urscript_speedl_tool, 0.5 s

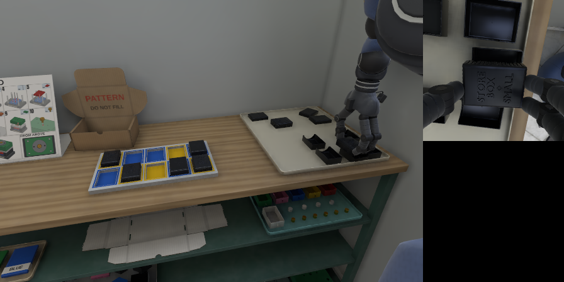R 449 426 727, 0 100 1, 24 0 -97, 72, tips 0 -48 176, 15 46 178, -15 47 178. Base. Camera 498, -1 49 87, 100 2 0

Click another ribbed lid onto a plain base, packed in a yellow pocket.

speedl(in_tool([0.012, 0.000, 0.005, -0.10, 0.14, 0.00]), a=5)
rq_move(159)
set_thumb([0.000, 0.000, 0.000])
set_index([0.000, 0.000, 0.000])
set_middle([0.000, 0.000, 0.000])
set_base([0.000, 0.000, 0.003])
